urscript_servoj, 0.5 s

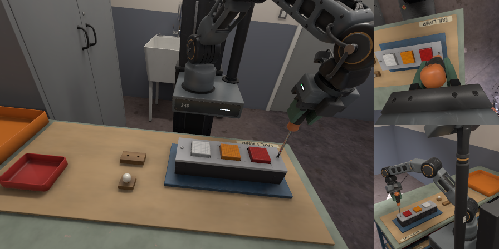R joints -27 36 73 9 90 -156, 478 243 239, -36 -1 -93, -3 100 0, 33. Torso joints 559. Base. Camera 880 -28 461, -81 0 -58, -7 99 8
servoj([-0.4673, 0.6370, 1.2775, 0.1508, 1.5654, -2.7291])
rq_move(167)
set_torso([0.559])
set_base([0.000, 0.000, 0.0000])

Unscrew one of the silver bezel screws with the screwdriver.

servoj([-0.4795, 0.6431, 1.2526, 0.1248, 1.6023, -2.8059])
rq_move(252)
